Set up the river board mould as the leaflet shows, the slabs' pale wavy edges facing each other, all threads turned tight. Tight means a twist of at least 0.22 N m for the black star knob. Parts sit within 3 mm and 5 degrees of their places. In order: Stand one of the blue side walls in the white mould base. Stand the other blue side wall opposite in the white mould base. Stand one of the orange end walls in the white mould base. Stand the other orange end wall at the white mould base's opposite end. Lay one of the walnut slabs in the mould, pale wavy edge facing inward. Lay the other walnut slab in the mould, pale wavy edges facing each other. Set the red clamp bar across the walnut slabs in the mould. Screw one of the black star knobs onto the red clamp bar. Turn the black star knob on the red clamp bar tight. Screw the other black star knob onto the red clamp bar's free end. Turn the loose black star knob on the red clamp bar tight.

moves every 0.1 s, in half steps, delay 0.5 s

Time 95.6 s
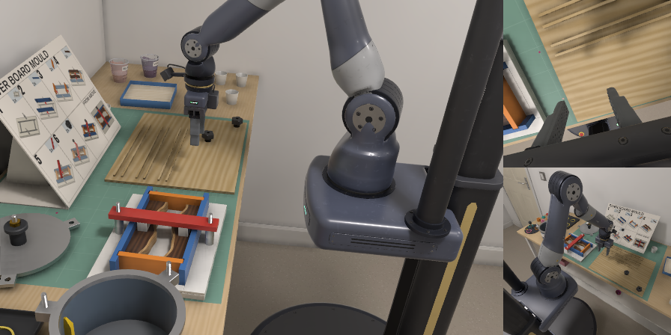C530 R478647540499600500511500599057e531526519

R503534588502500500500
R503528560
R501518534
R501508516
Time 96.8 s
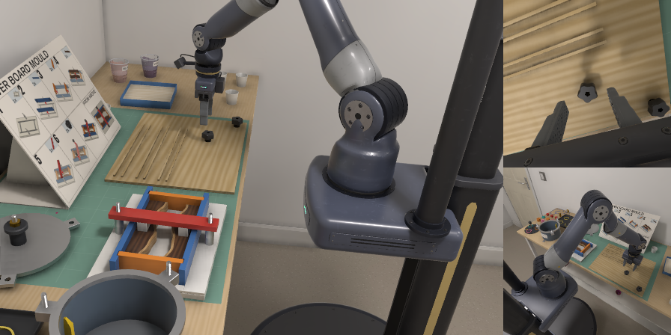C530 R479657582500600500512500599057e525539542

R502500498
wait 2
R504510500
R508526497
R512542497
R512550497
R508546497
R502532500
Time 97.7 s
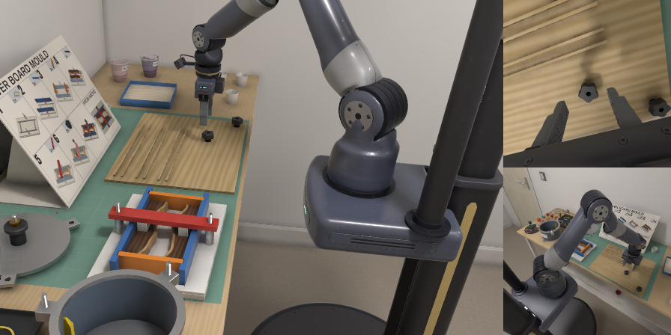C530 R480658581500600500512500599057e525540543

R502518500
hold
hold
R500498500500500500463
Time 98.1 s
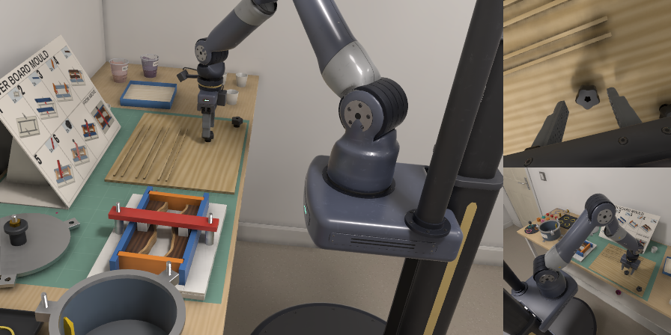C530 R481668581500600500512500599057e522544546

hold
hold
R502498498
hold
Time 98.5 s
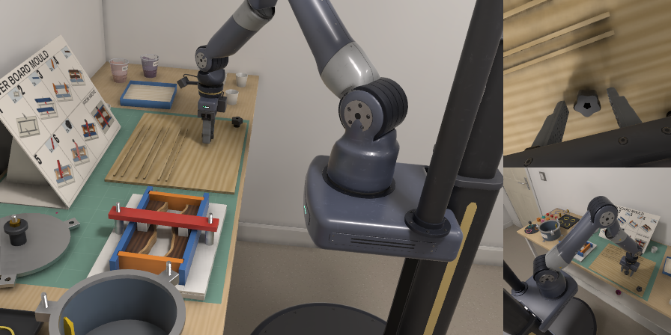C530 R482670581500600500512500599057e521545547

hold
hold
hold
R502486500
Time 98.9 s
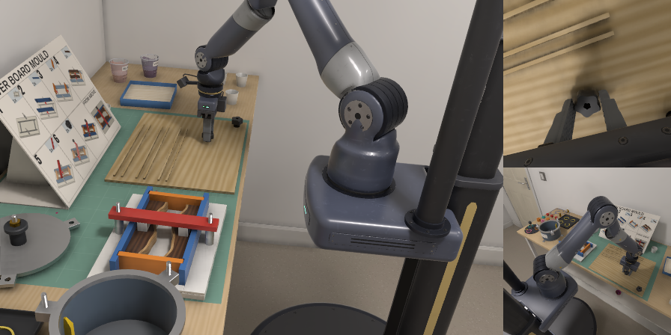C530 R481670581500600500512500599033e521545547

R502468500
R500438500
R500416498500498500500
R502406494500494500500
R503412486500488500500
R503436466500474500500
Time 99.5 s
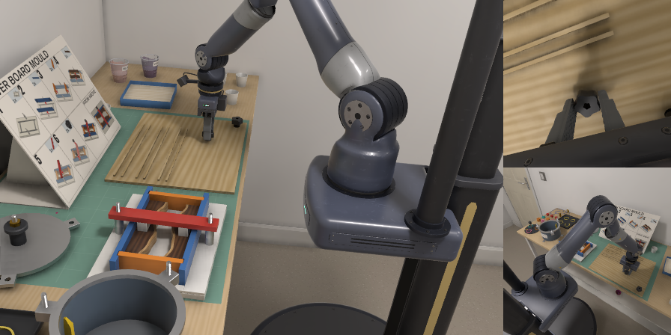C530 R482667581500600500512500599033e522543546

R506464445500458498500
R506484429500446498500
R507494419500436500500
R509500415498432500500
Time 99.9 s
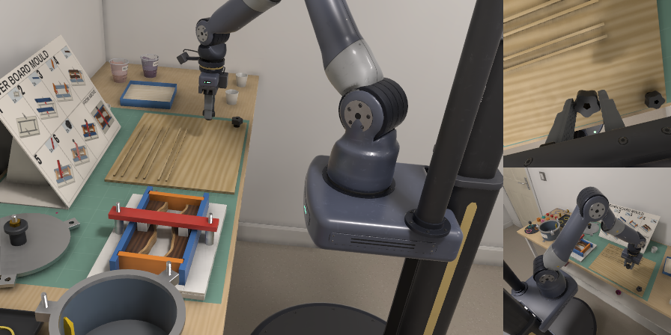C530 R482648579499600500507500600033e530534538

R507500415498432500500
R507500415500434500500
R509498415500434500500
R509498415500432500500
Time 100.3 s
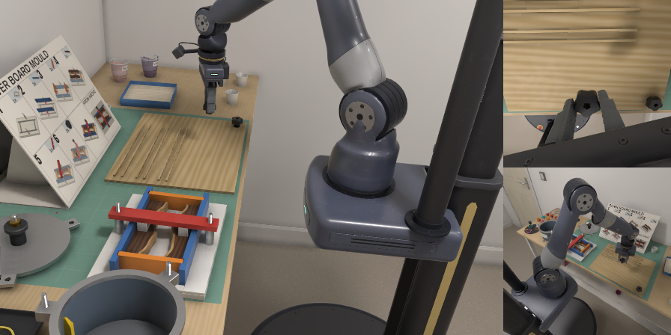C530 R483643565500600501467500595033e533528529

R507498417498434500500
R507500417498434500500
R507500415500432500500
R507498415500434500500
